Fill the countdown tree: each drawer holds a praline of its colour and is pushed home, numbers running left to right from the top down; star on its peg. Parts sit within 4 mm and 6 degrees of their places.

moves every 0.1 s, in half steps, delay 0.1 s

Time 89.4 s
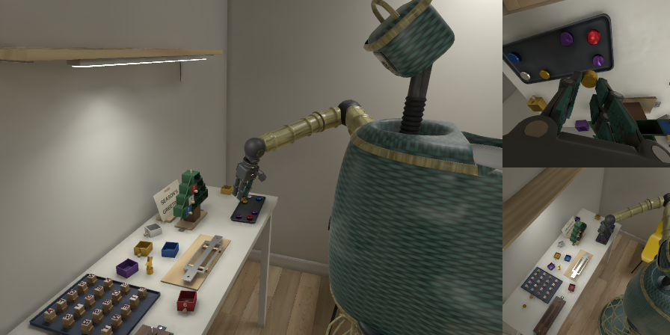C520 R487651576480595524424500435025e598564620

R436486413500538500500e361466474
R437488414499538502500e367468466
R436488416497538500500e372474460
R435488417499536502500e377478453
R432490418500534500500e377482446
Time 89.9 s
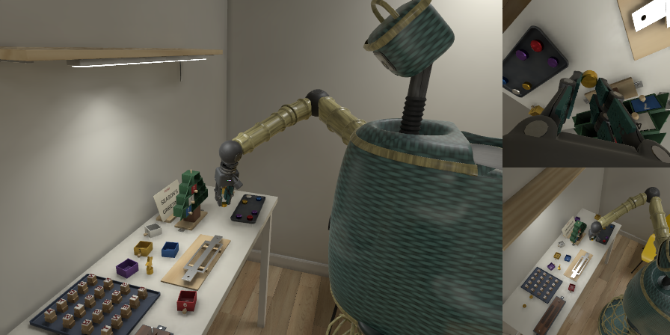C520 R471648555489595529407500463025e561555610

R428492419500534500500e381484438
R426496425499532502500e392494440
R422498430499528502500e401500439
R422502435499524502500e404502434
R416504435499522502500e408508432
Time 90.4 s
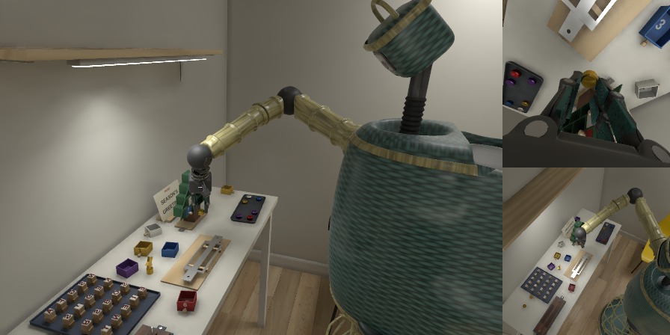C520 R448647533498595531400500495025e531554593

R413508443500518500500e414512431
R411512449500516500500e418516429
R408516452500512503500e426524433
R407518456500510503500e431528432
R412520460500508503500e435526430
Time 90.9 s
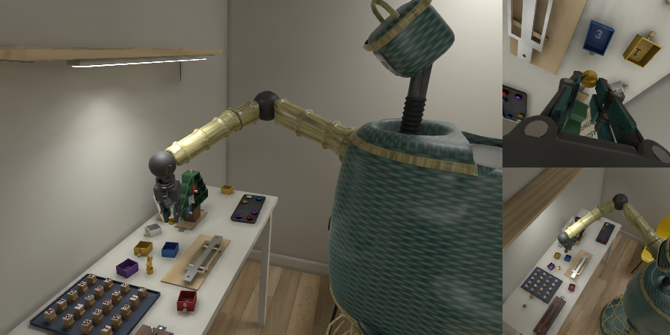C520 R426650520503595531400501508025e509559574

R418520465500506503500e444524434
R436518471499506502500e456528449
R455516480
R472514491500502503500
R484512495
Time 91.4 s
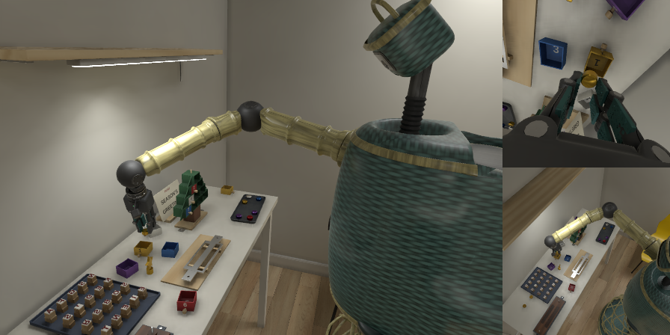C520 R408656511505595530401501515025e498565560

R493508500
R498506499
hold
hold
R500500500
